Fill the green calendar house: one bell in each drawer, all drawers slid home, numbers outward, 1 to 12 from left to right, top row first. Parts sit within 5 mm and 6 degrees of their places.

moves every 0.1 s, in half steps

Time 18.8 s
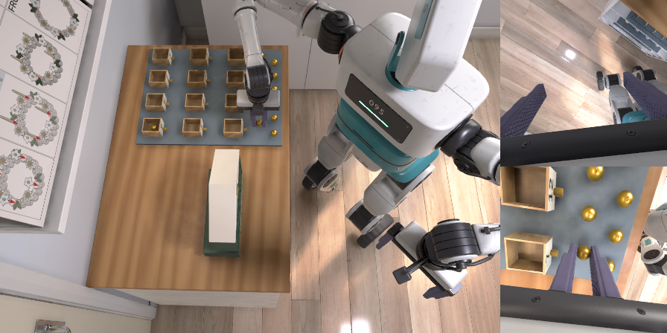C567 R498811419500600500600500497021e490733493 L579740287500600500436500576128e652684298

R486434504
R459452511
R430478519
R411494524
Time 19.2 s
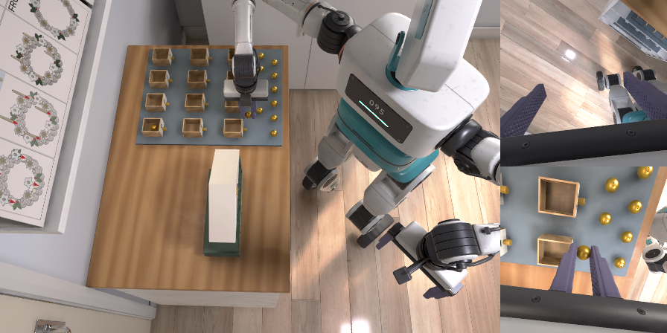C567 R487803422501600500600499497021e493732496 L579740287500600500436500576128e652684298

R403500525
R398500526
R398500526
R400500526
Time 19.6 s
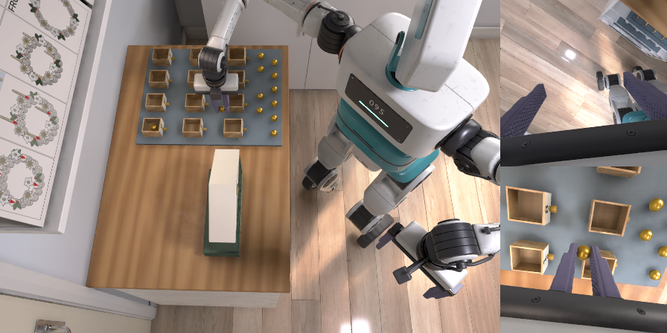C567 R467802427501600500600499497021e493732497 L579740287500600500436500576128e652684298

R400502526
R398502526e485492481
R398500526e483490474
R398500526e480492469
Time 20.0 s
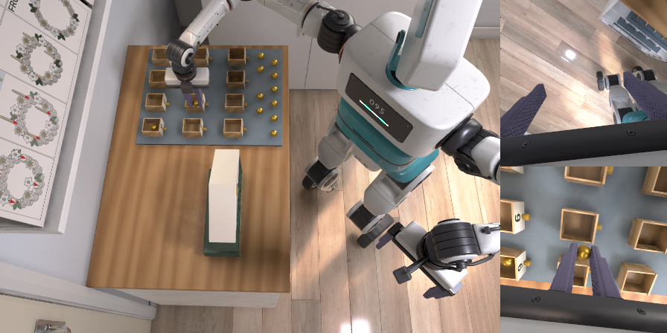C567 R443803434502600500600498497021e490731493 L579741287500600500436500576128e653683298

R397502523e476496463
R397500523e472494454
R398502526e469494445
R401502524
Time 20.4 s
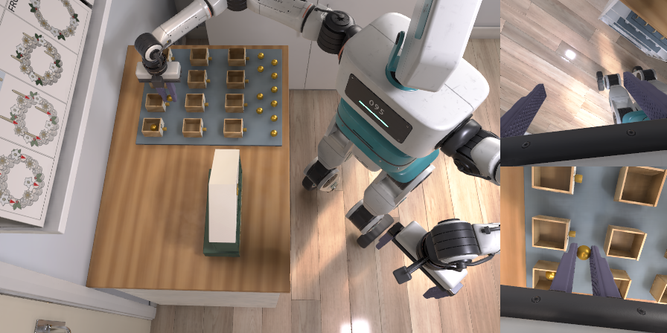C567 R423803438502600500600498497021e483729482 L579740287500600500436500576128e652684298

R408504522501498504500
R430508517
R457512510
R478510504
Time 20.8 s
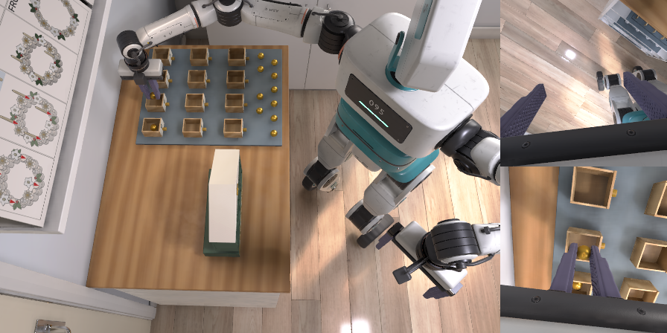C567 R407804442500600500600500498021e478731469 L579740287500600500436500576128e652684298

hold
hold
hold
R504514501
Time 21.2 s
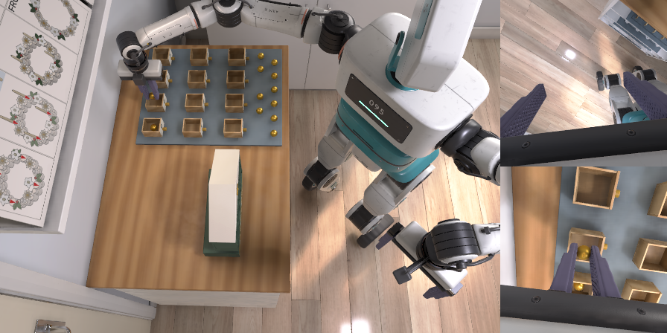C567 R407805442499600500600500498021e478731468 L579740287500600500436500576128e652684298

R506530500501502498500
R504540499
R501542498
R500536500499500502500
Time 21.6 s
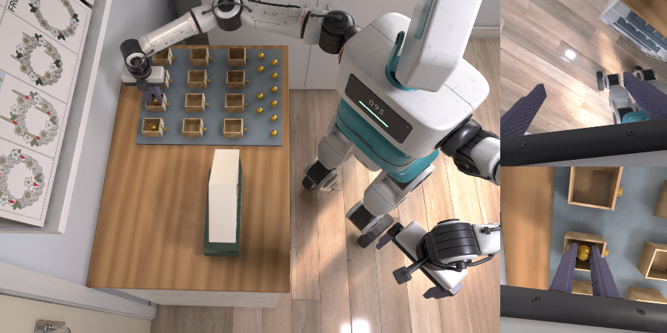C567 R408814442500600500600500497021e477734468 L579740287500600500436500576128e652684298

R500528500499500502510
R500514500500500500506
hold
R500500500
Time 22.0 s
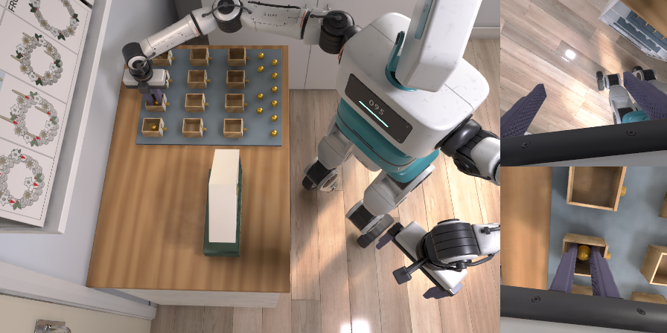C567 R408816442500600500600500497021e477736467 L579740287500600500436500576128e652684298

R500500500
hold
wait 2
R500478500
R500454500
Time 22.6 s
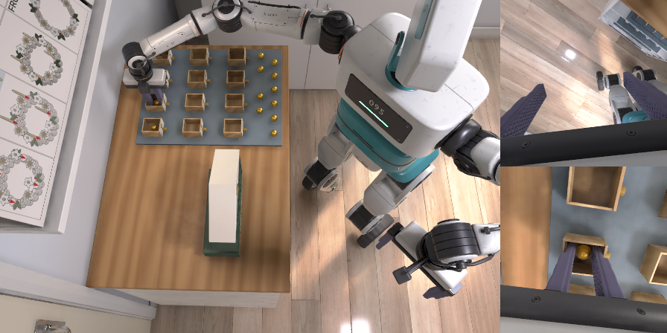C567 R408815442500600500600500497027e477735468 L579740287500600500436500576128e652684298

R505436504
R516432511
R538454528
R561482541500500500513
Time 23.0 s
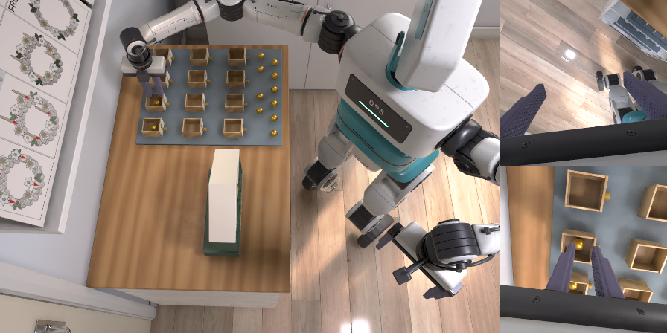C567 R412802445500600500600500497027e480730476 L579741287500600500436500576128e652684298

R582498548
R595500545
R602502543
R603504539
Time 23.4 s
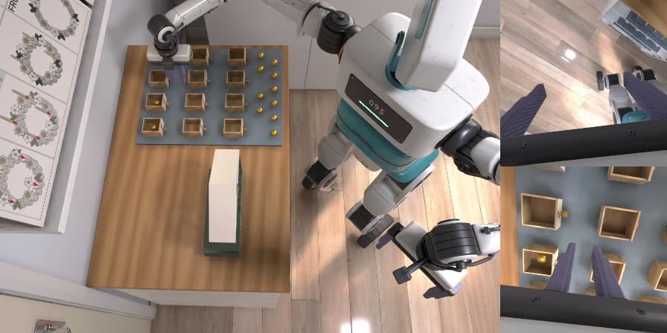C567 R432802455499600500600501497027e494732498 L579740287500600500436500576128e652684298

R604504536
R604504536e576520560
R605504534e580528553
R607502532
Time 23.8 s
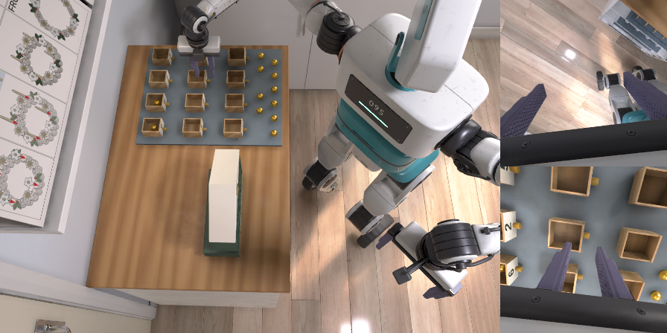C567 R454802463498600500600502497040e512737513 L579740287500600500436500576128e652684298

R605504532
R605504534
R605504534e598518529
R605504534e606518523
